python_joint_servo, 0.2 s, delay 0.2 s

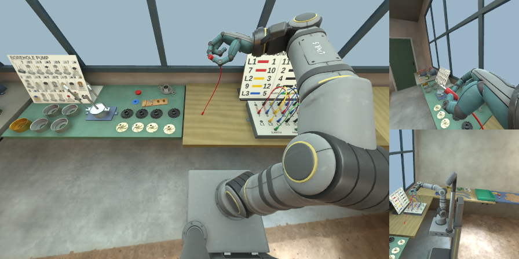R joints -27 -8 -39 95 -113 -89 148, 379 114 459, -33 76 -56, 81 53 24, 2, tips 18 26 90, 16 44 92, 6 38 53. Torso joints 526. Base. Head 0 57. Camera 9 158 664, 54 0 -84, 0 -100 0
arm.servo_j([-0.473, -0.145, -0.681, 1.666, -1.971, -1.547, 2.585])
arm.gripper.move(0.002)
arm.move_thumb(0.018, 0.026, 0.090)
arm.move_index(0.016, 0.044, 0.092)
arm.move_middle(0.006, 0.038, 0.053)
torso.move(0.526)
base.move(0.000, 0.000, 0.000)
head.move(-0.002, 0.999)

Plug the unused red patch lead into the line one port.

arm.servo_j([-0.427, 0.308, -0.672, 1.437, -1.672, -1.681, 2.334])
arm.gripper.move(0.000)
arm.move_thumb(0.018, 0.038, 0.084)
arm.move_index(0.018, 0.032, 0.084)
head.move(-0.003, 0.999)
